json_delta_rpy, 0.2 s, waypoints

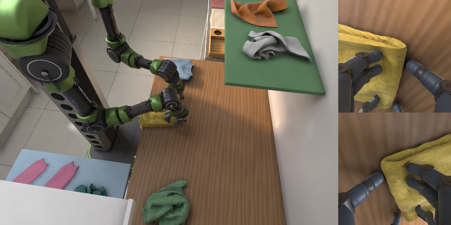R 430 -78 828, -23 12 -97, -97 -2 23, 33, tips 0 -25 145, 12 25 147, -12 24 146. L 405 34 827, -17 -19 -97, 94 28 -21, 34, tips 0 26 146, 12 -25 147, -12 -25 147. Base. Camera 479 -593 1766, -7 51 -86, 99 14 0

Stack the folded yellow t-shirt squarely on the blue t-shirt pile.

{"right": {"position": {"x": -0.7, "y": 0.7, "z": -2.0}, "rotation": {"roll": -0.2, "pitch": 1.8, "yaw": 0.5}, "thumb": {"thumb_x": 0.0, "thumb_y": 0.1, "thumb_z": 0.0}, "index": {"index_x": 0.0, "index_y": 0.6, "index_z": 0.1}, "middle": {"middle_x": 0.0, "middle_y": -0.2, "middle_z": 0.0}}, "left": {"position": {"x": -0.4, "y": -0.8, "z": -2.5}, "rotation": {"roll": -0.5, "pitch": 1.7, "yaw": -0.3}, "thumb": {"thumb_x": 0.0, "thumb_y": -0.3, "thumb_z": 0.4}, "index": {"index_x": 0.0, "index_y": -0.1, "index_z": 0.1}, "middle": {"middle_x": 0.0, "middle_y": -0.1, "middle_z": 0.1}}, "base": {"forward": 0.1, "left": -0.1, "turn_left": 0.0}}
